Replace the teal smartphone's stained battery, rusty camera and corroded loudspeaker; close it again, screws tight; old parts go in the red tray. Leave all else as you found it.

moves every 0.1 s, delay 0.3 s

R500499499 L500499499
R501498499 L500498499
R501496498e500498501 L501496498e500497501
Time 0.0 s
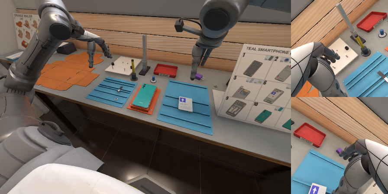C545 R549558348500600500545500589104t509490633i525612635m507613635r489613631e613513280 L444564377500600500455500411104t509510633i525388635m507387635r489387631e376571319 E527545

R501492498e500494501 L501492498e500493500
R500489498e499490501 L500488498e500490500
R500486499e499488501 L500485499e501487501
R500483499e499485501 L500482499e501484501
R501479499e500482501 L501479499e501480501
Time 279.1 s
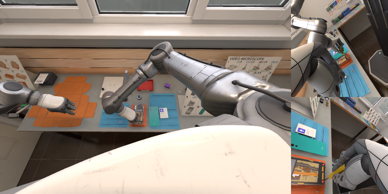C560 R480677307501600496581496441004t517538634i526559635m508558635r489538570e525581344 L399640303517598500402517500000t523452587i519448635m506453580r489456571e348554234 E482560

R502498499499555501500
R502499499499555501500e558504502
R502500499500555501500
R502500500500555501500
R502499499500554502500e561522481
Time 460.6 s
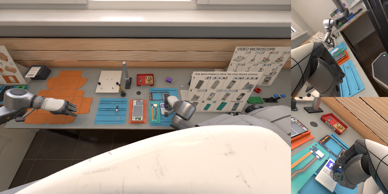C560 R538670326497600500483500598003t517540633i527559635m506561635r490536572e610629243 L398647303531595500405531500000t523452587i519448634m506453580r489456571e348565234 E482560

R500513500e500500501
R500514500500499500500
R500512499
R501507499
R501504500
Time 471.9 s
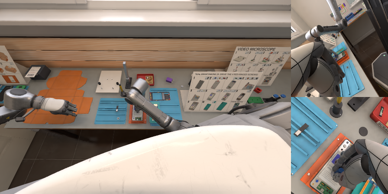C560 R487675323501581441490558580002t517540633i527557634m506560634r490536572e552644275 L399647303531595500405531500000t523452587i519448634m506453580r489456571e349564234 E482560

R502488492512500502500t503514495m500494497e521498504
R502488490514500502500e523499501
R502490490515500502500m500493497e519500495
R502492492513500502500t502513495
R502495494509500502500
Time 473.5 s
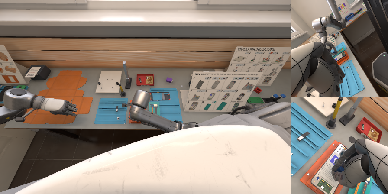C560 R487668319497595469487530594001t517543633i527558634m506562635r490536572e566643274 L399647303531595500405531500000t523452587i519448634m506453580r489456571e349564234 E482560

R499498539506480503500
R500501544507477504500e522483539
R500502546508475504500e524480539
R501502546508475505500e522478537
R501503545508476505500
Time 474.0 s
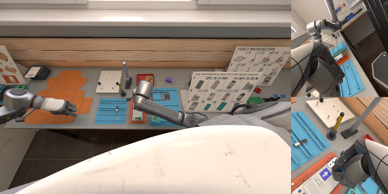C560 R486666337502597478457521588001t517543633i527558634m506562635r490536572e573638291 L399647303531595500405531500000t523452587i519448634m506453580r489456571e349564234 E482560

R501504544508477505500
R501508538507480504500
R501512530505484504500
R501517519504490503500
R501520510503495502500
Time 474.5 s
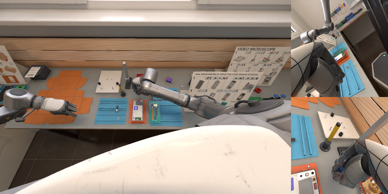C560 R486668360503600492423508564001t517543633i527558634m506562635r490536572e582627308 L399647303531595500405531500000t523452587i519448634m506453580r489456571e349564234 E482560

R502521503501498501500
R502519500
R501514499
R501509499
R501504500
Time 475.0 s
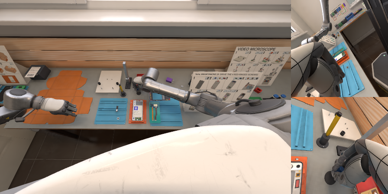C560 R486678366501600495417504556001t517543633i527558634m506562635r490536572e582626309 L399647303531595500405531500000t523452587i519448634m506453580r489456571e349564234 E482560

R501502499
hold
R501500499
hold
hold
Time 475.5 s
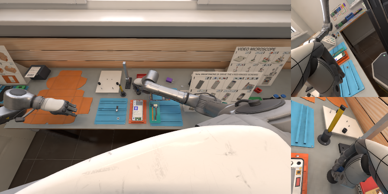C560 R486681366501600495417504556001t517543633i527558634m506562635r490536572e581627308 L399647303531595500405531500000t523452587i519448634m506453580r489456571e349564234 E482560

Rt502510497i498495498m500495498
Rt501503499i499498499m500498499
Rt500499500i500501500m500501500
hold
Rt500499500i500501500m500501500
Ri500501500
Rt500497500i500503500m500503500
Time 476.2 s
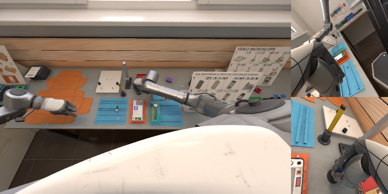C560 R486681366501600495417504556005t517541633i527559635m505564635r490536572e581627308 L399647303531595500405531500000t523452587i519448634m506453580r489456571e349564234 E482560

Rt499493500i500510500m500507499r500502500
Rt498488501i500515500m501511499r500505500
Rt498486501i498519499m502514499r500505501
Ri497516499m502512499r499504500
Ri496511499m502508499r499503499
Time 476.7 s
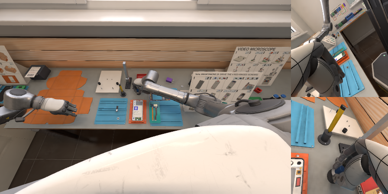C560 R486681366501600495417504556016t516536633i528566635m505570635r490537572e581627308 L399647303531595500405531500000t523452587i519448634m506453580r489456571e349564234 E482560

Ri496505500m502503500
Ri497500501
Ri500495501m500497501
Ri502492501m499494501
Rm499494501
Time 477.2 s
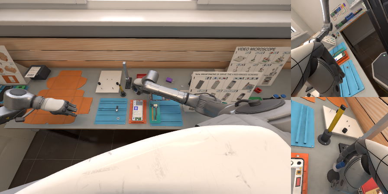C560 R486681366501600495417504556045t514524634i523586634m508585634r489543571e581627308 L399647303531595500405531500000t523452587i519448634m506453580r489456571e349564234 E482560

Ri501496500
hold
hold
hold
R501496499
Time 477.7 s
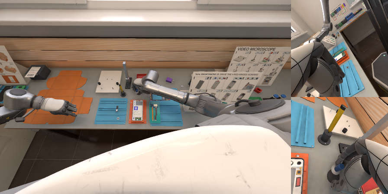C560 R486681366501600495417504556038t514524634i525578635m507578636r489543571e581627308 L399647303531595500405531500000t523452587i519448634m506453580r489456571e349564234 E482560

R501492499
R501487500
R501483500
R501480500
R501480500
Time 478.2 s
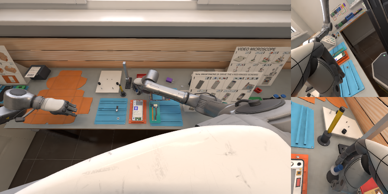C560 R486678366501600495417504556038t514524634i525578635m507578636r489543571e582626309 L399647303531595500405531500000t523452587i519448634m506453580r489456571e349564234 E482560

R501484500
R501490499
R501495499
hold
hold
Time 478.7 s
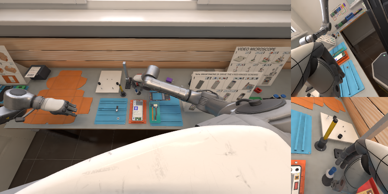C560 R486670366501600495417503556038t514524634i525578635m507578636r489543571e583624311 L399647303531595500405531500000t523452587i519448634m506453580r489456571e349564234 E482560

hold
Rt500499501i500501501m500499499
Rt499492502i499510503m499490494
Rt496480502i495522502m498474475
Rt496472499i495528499m499473459
Rt496475497i494523496m502484460
Ri495512497m502494475
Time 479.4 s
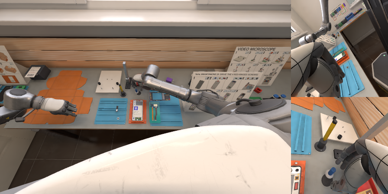C560 R486670366501600495417504556046t512515636i524590638m504564626r489543571e583624311 L399647303531595500405531500000t523452587i519448634m506453580r489456571e349564234 E482560

Rm500499488
Rm500499493
Rm500500496
R501499498500499500500t501505501i500493501 L504499500
R501499496500498501500t502509501i500490501 L509501500
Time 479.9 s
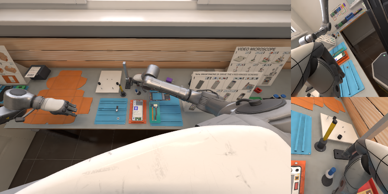C560 R486670366501600495417504556074t509490633i517612634m506547582r489543571e583624311 L399647303531595500405531500000t523452587i519448634m506453580r489456571e349564234 E482560

R500499494500496501500t502511501i500488501 L518504502
R499499490499494501500t502510500i500490500 L529507505
R498499486499492502500t502510499i500490497 L540510507
R498499483498491503500t502510495i500490493 L548512508
R498499482498490503500t502510492i499490490 L553514509500500500500
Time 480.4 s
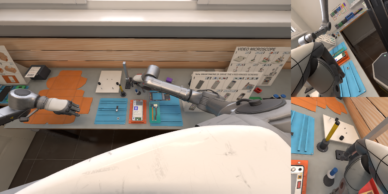C560 R485670364500600495414503551055t511502634i517598636m507547581r489543571e584623311 L405649304531595500405531500000t523452587i519448634m506453580r489456571e349567236 E482560

R497499481498489502500t503509490i500491491 L555514509
R497499481497488502500t502509493i500491495 L555514509500500500500
R497499481497489503500t502509496i501490498 L555514509
R497499481497489503500t501508499i501489500 L555514510
R497499480498489503500t501505499i501493500 L555514509
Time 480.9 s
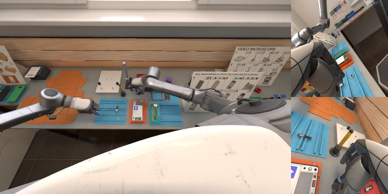C560 R483670354498600491406501534030t514518624i517581624m507547581r489543571e587621312 L432657309531595499405531500000t523452587i519448634m506453580r489456571e355577248 E482560

R497499481498489503500t501504500i501495500 L554514510
R497499481497489502500t501504500i501496500 L553514509
R497499482497489502500i500497500 L549515508
R497500483498490502500t501505500 L544516505
R497502485498492502500t501502500 L536515503
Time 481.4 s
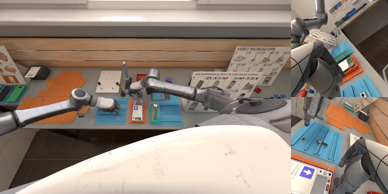C560 R481670344495599487401498515015t516527622i518570624m507547580r489543571e589619314 L460665315531595499405531500000t523452587i519448634m506453580r489456571e366588264 E482560

R497504488498493502500t500505499i501494498m500500499r500501499 L527514501
R498506492t500501500i500499500m499500500r500501500 L517511500
R499508495500498501500t500503499i500498499m500500499 L509507499
R500509497500499500500t500501500i499503501m500500501r500500501 L504504499
R500508499
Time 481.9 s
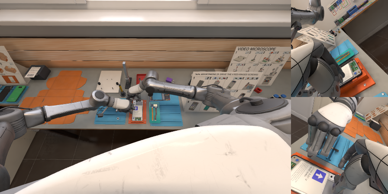C560 R480671337495598483400495501008t517532622i519566623m507547580r489543570e589618315 L476672317531595499405531500000t523452587i519448634m506453580r489456571e376595272 E482560

R500506499
R500504499
R501502499
hold
hold
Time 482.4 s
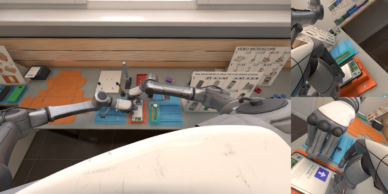C560 R479676337495598483400495500008t517533622i518568624m507547581r489544571e588619314 L478674317531595500405531500000t523452587i519448634m506453580r489456571e378597273 E482560

hold
hold
hold
L499499499
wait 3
R500501499t500503500i500496500 L501501499
R500502499i501496499m500500499 L501502499
